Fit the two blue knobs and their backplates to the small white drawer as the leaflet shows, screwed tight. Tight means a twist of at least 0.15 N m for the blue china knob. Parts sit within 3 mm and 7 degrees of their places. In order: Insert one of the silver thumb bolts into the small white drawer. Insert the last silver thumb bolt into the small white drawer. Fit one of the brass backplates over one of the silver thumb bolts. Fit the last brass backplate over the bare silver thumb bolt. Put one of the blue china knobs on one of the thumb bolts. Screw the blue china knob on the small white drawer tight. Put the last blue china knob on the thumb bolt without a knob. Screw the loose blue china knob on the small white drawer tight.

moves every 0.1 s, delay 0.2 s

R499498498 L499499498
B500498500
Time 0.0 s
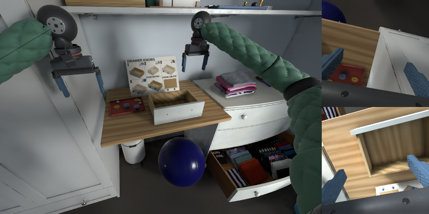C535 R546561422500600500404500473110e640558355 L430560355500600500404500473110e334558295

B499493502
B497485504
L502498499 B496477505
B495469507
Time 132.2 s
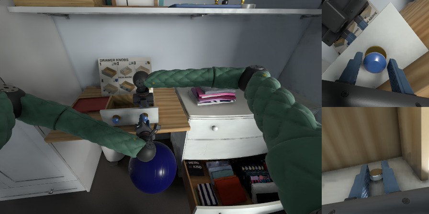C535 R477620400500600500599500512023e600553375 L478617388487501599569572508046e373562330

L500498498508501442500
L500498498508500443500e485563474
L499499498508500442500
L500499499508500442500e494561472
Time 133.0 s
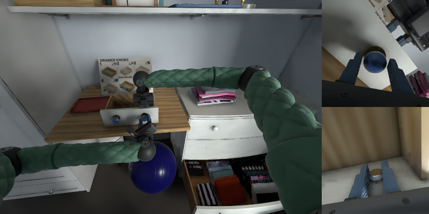C535 R477620400500600500599500513023e600553375 L479617388488501599565424509046e363613308

L500499498508500443500
L500499499508500443500e514551468
L499499499507500456500
L499498498504500476500
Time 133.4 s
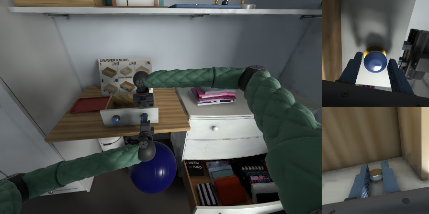C535 R477620400500600500599500513023e600553375 L479617388488501599490401499046e367635295

L500499498
hold
hold
hold
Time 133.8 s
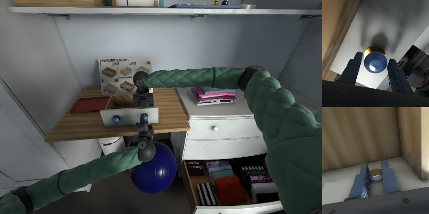C535 R477620401500600500599500513023e600553375 L478618388488500599469405496046e369641291

L500498499500500500460
L500498499500500500460
L499498499500500500460
L499499499500500500463
L499499499500500504500
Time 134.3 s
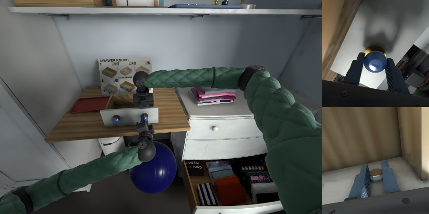C535 R477620401500600500599500513023e600553375 L479617388488500599469405496037e370641291

L500499499498500523500e491478515
L500498499495500544500
L500498499493500555500e484448532
L500498499493500558500
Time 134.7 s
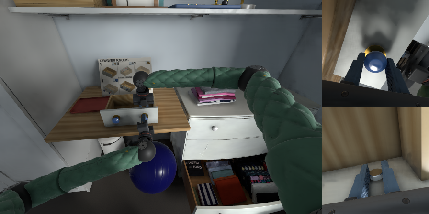C535 R477620401500600500599500513023e600553375 L479617388488499599498400499037e367633296

L499498499493500558500e490444531
L499499499493500557500
L499498499493499557500e498442530
L500499499493499558500
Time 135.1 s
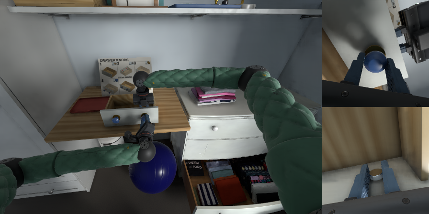C535 R477620400500600500599500513023e600553375 L479617388489499599572431508037e362611309

L500498499492499558500e506439529
L500498499493499558500
L500497499493499557500e513439526
L500498499493499557500e519436526
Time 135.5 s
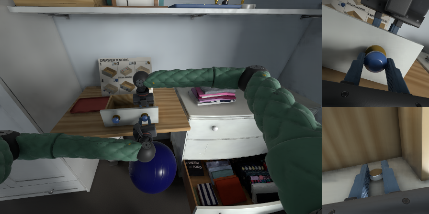C535 R477620400500600500599500513023e600553375 L479617388489500599599507511037e364586320

L500497499493499558500
L500498498493500557500
L500498498493500557500e533436520
L501498498493500558500
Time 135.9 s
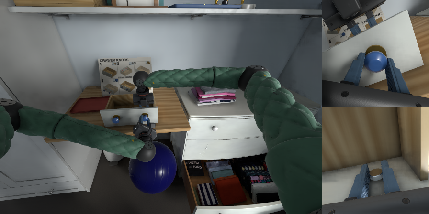C535 R477620400500600500599500513023e600553375 L478618388488500599563578508037e374560330

L501497499493500557500
L501498499493500556500
L501498498493501556500
L501499498493500553500
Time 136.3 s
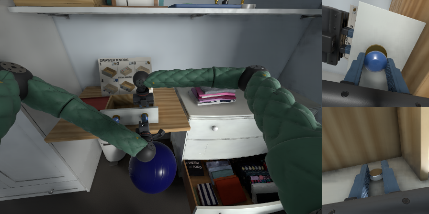C535 R477620400500600500599500513023e600553375 L478617388488499599485599499037e392532337

L501499498495500534500
L501499499498500513500
hold
hold
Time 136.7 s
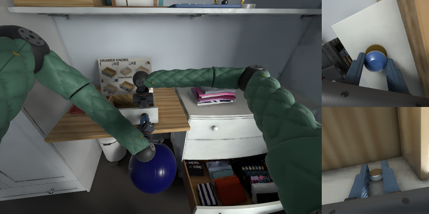C535 R477620400500600500599500513023e599553375 L478617388488499599439579493037e408517339

hold
hold
L501499498500500500514
L501499498500500500509
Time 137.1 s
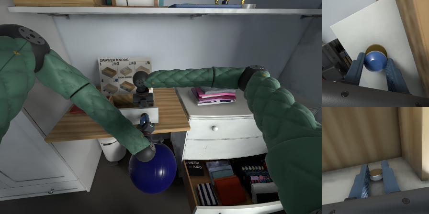C535 R477620400500600500599500513023e600553375 L478617388488499599439579493037e409517339

hold
hold
hold
hold
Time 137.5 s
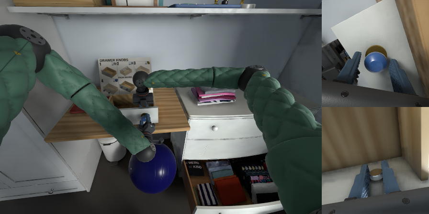C535 R477620400500600500599500512023e600553375 L478617388488499599439579493046e409517339

L499499499500500496500
L500499499502501477500
L500499499505501456500
L498499499507500445500
L498499499508500442500
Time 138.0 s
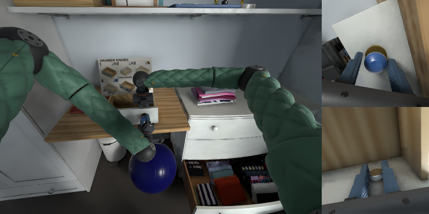C535 R477620400500600500599500512023e599553375 L478617388488500599456589495046e398525338

L499498499508500442500
L500498498508501443500
L500498498508501442500e461568480
L499498499508500443500
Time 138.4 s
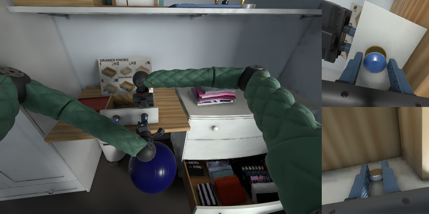C535 R477620400500600500599500513023e600553375 L479617388487501599536593504046e378553332

L499499499508500442500
L499499499508500443500e477568474
L499499498508501443500
L500498498508501442500e487563472
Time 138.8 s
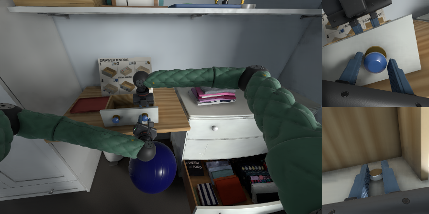C535 R477620400500600500599500512023e600553375 L478617388487501599592538511046e366580323

L500499498508500443500
L500498499508500443500e497559472
L500499499508500442500
L500498499508500443500e503556470
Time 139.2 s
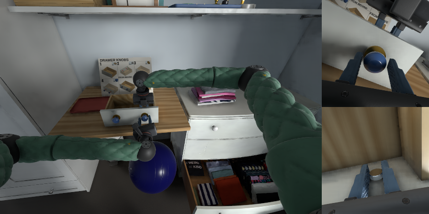C535 R477620400500600500599500512023e601553375 L479617388488501599590457511046e363605312

L499499498508500444500e506554469
L499499498508500443500e509552469
L499499498508500443500
L500499499507500446500e516548469
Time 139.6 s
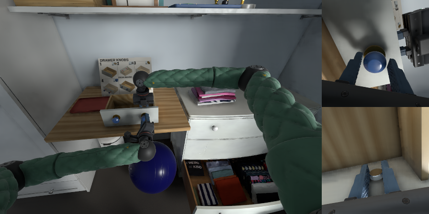C535 R477620400500600500599500512023e600553375 L479617388488500599530405504046e365627300

L500499499505500465500
hold
L500499498501500498500
hold
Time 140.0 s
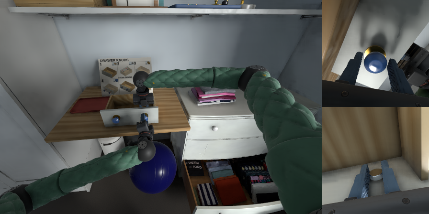C535 R477620401500600500599500512023e600553375 L478618388488500599469405496046e370641291

L499498499500500500460
L499498499500500500460
L500498499500500500460
L500499498500500500462
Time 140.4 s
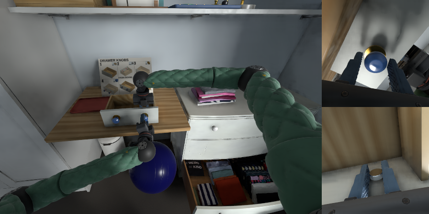C535 R477620401500600500599500512023e600553375 L478617388488500599469405496043e370641291

L500499499500500504500
L500499499498500523500e491479514
L500499499495500544500
L500498499493500555500e484450531
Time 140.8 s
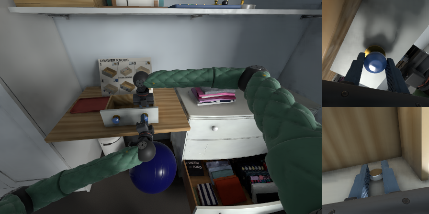C535 R477620401500600500599500513023e600553375 L478618388488499599474404496037e368638293

L500499499492500557500e486447531
L500499499492500557500e490444531
L500499499492500558500
L500499499493500557500e497444529
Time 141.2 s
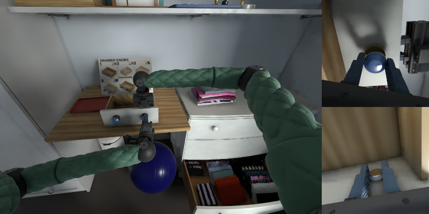C535 R477620400500600500599500513023e600553375 L479617388488499599548413505037e363617306

L499499499493500558500
L499498499493499558500e505439529
L499498499493499556500
L500498499493499557500e514438527
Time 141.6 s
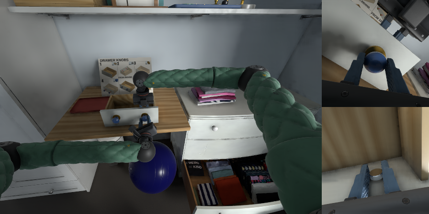C535 R477620400500600500599500513023e600553375 L479617388489499599597477511037e363593317

L500498498493499558500
L500497498493499557500e523437524
L500497498493500557500
L500497498493500558500e534433521
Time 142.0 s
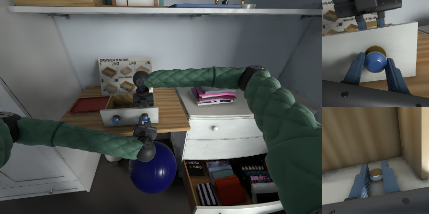C535 R477620400500600500599500513023e600553375 L479617388488500599583555510037e371567328

L500498498493500556500
L500498499493500557500
L501498498493500556500
L501498498493500557500
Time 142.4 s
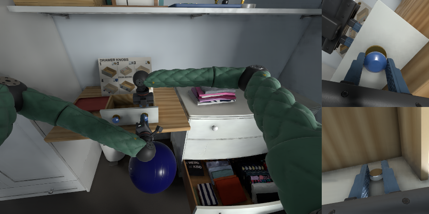C535 R477619400500600499599500513023e600553375 L478617388488500599516599502037e386539336

L501498498494500554500
L500498498496500535500
hold
hold
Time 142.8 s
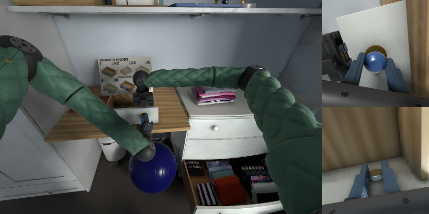C535 R477619400500600500599500513023e600553375 L478617388488499599443582494037e407517338

L500499498500500500500
hold
L501499499
L501499499500500499515
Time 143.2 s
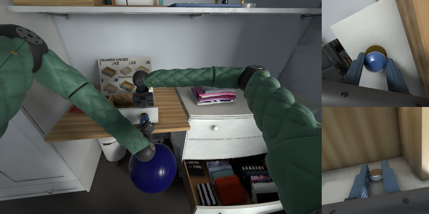C535 R477619400500600500599500513023e600553375 L478617388488500599439579493037e408517338

L500499498500500499509
hold
L500498499
L500498499500500496500
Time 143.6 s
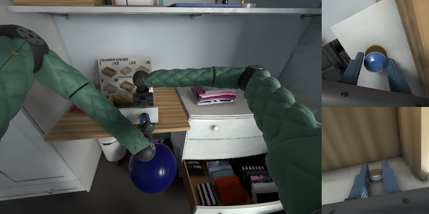C535 R477619400500600500599500513023e600553375 L478617388488500599439579493046e408517338

L500499499503501478500
L499499499506501457500
L498499499507500444500
L498499499507500442500
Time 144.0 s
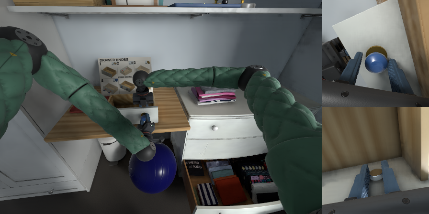C535 R477619400500600500599500512023e599553375 L478617388488500599456589495046e398525338

L499499498508500442500
L500499498508501442500
L500498499508501442500e462569480
L499498499508501442500
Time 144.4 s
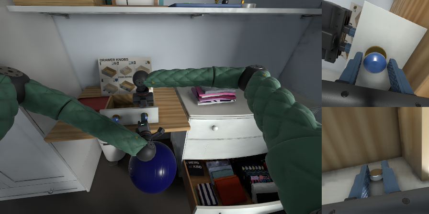C535 R477619400500600500599500513023e600553375 L479617388487500599535594504046e377553332

L499499499508500442500e473568476
L499500498508500441500
L500498499508500442500e483565473
L499499498508500442500
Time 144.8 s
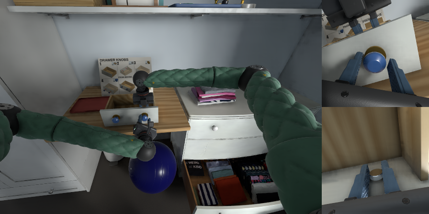C535 R477620400500600500599500513023e600553375 L479617388488501599592538511046e366580323

L499498499509500442500e492562471
L499499498509500442500
L500498499508501443500e500557470
L500500498508501442500e503556469
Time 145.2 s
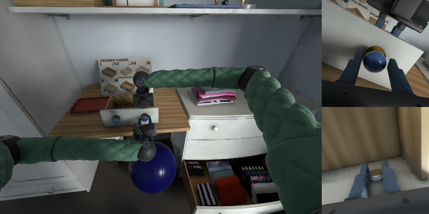C535 R477620400500600500599500513023e600553375 L478617388488500599590458511046e363605312

L500499498508500442500
L500499498508500443500e511553469
L499499499507500443500
L499499499507500447500e515546470
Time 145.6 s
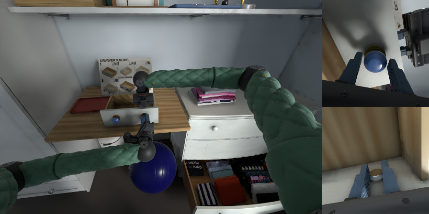C535 R477620400500600500599500513023e600553375 L479617388488500599529404504046e365628299

L499499498505500467500
L500499498503500486500
L500498499
L500499499500500500500
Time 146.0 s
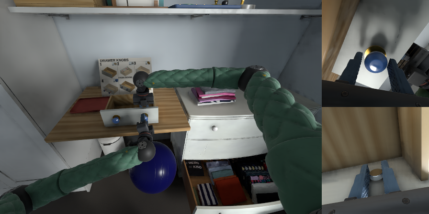C535 R477620401500600500599500513023e600553375 L478617388488500599470405496046e370641291

hold
hold
L500498499500500500460
L500498499500500500460
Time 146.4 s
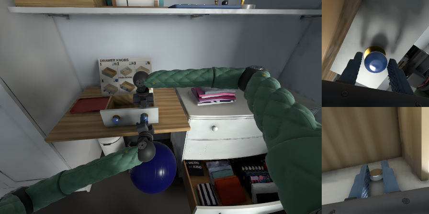C535 R477620401500600500599500512023e600553375 L478618388488500599469405496046e370641291

L500498499500500500460
L499499499500500500490
L499499499500500504490
L500499498498500523490
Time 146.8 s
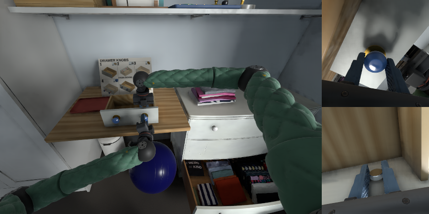C535 R477620401500600500599500513023e600553375 L478617388488500599469405496037e370641291

L500498498495500543500e485461525
L500498499493500554500
L500498499492500558500e485445533
L500499499493500557500
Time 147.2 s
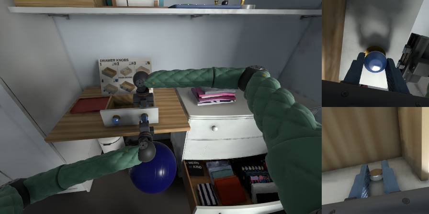C535 R477620400500600500599500513023e600553375 L479617388488500599520402502037e365628299

L500499499493500557500e493444530
L500499499493500558500
L499498499493500557500e501441529
L499498499493499556500
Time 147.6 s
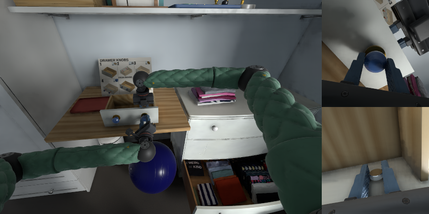C535 R477620400500600500599500513023e600553375 L479618388488499599585448510037e362606311

L500498499493499558500e510438529
L500498499493499557500
L500497499493499557500e519437526
L500498498493500556500
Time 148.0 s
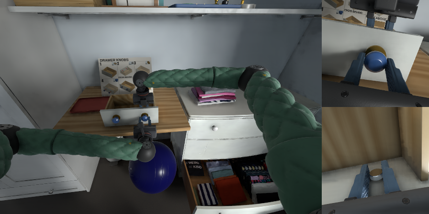C535 R477620400500600500599500513023e600553375 L479618388488500599595528511037e366580323

L500497499493500558500
L500498499493500557500e535436521
L500497499493500557500
L501498498493500557500
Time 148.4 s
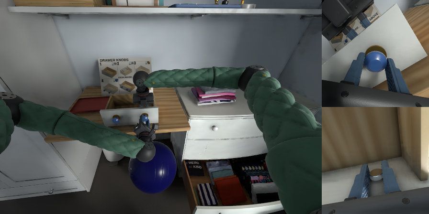C535 R477620400500600500599500513023e600553375 L478618388488500599545589506037e377554332

L501498498493500558500
L501498498493500556500
L501498499493500554500
L501499499496500535500
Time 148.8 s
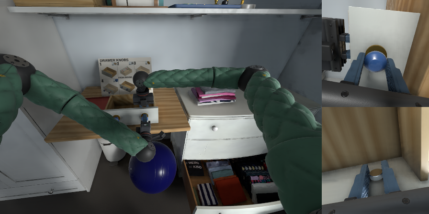C535 R477620400500600500599500513023e600553375 L478617388488500599466594496037e397527338

L500499499499500513500
hold
hold
L501499498
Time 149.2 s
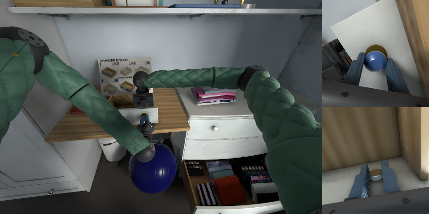C535 R477620400500600500599500513023e599553375 L478617388488499599439579493037e407518339

hold
L501499498499500500514
L501499499499500500509
hold
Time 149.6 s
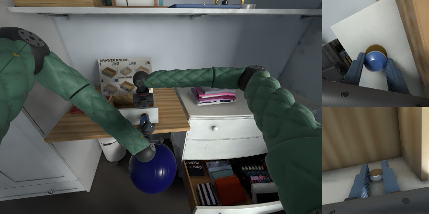C535 R477620400500600500599500513023e600553375 L478617388488499599439579493037e408518339

hold
hold
L499498498
L499498498502500487500
L500499499504500466500
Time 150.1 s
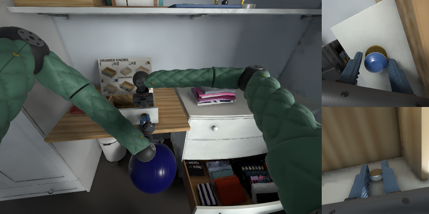C535 R477620400500600500599500512023e600553375 L478617388488500599439579492046e408518339

L499500499506501450500
L498499499508501444500
L498499498508500441500
L499499499508500441500
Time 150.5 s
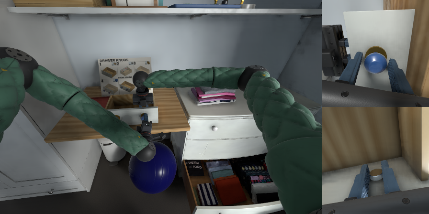C535 R477620400500600500599500513023e600553375 L478618388488500599494600499046e389536336

L500498499508501443500
L500499498508501442500e464569478
L500499498508501443500
L500499499508500443500
